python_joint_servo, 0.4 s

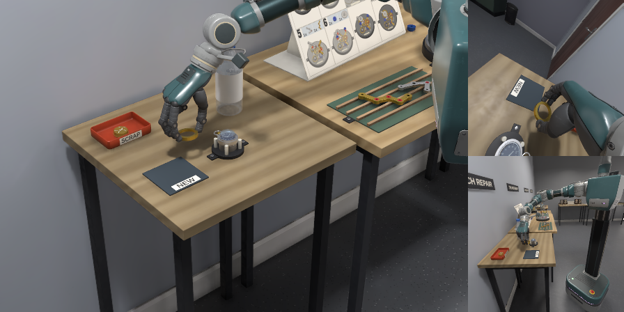R joints 77 62 -95 88 102 -38 -23, 575 -250 69, -4 5 -100, 76 65 0, 38, tips 15 21 124, 24 74 125, 6 74 125, -10 42 56, -22 41 51. Torso joints 672. Base. Camera 275 1134 946, 12 -82 -56, -99 -14 -1
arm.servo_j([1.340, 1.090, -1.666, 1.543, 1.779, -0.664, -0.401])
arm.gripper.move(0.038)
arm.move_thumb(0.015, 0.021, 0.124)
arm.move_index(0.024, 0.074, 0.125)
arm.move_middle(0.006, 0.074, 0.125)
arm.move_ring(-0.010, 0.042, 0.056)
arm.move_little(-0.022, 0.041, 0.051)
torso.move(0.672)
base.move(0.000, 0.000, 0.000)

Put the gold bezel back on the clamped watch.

arm.servo_j([1.282, 1.034, -1.546, 1.349, 2.130, -1.060, -1.217])
arm.gripper.move(0.023)
arm.move_thumb(0.016, 0.034, 0.122)
arm.move_index(0.023, 0.067, 0.124)
arm.move_middle(0.006, 0.067, 0.123)
arm.move_little(-0.021, 0.041, 0.051)
